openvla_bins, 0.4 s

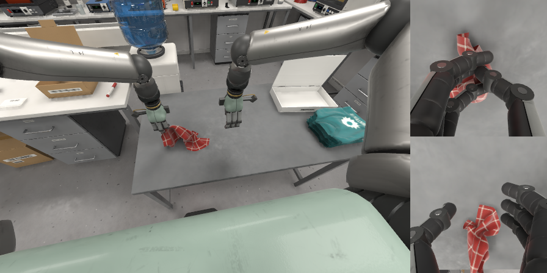R 113 -84 647, 1 54 84, 16 83 -54, 59, tips 0 -39 145, 23 37 147, 0 37 147, -23 38 147. L -203 -44 662, -1 54 84, -16 -83 53, 0, tips 0 4 143, 23 8 141, 0 -11 147, -23 12 140. Base. Head -10 55. Camera 1427, 0 -57 -82

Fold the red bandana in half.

102 139 131 123 128 128 120 128 128 128 128 128 128 128 128 128 128 128 128 99 149 149 124 130 127 0 128 128 128 128 128 128 128 128 128 128 128 128 128 128 128 128 128
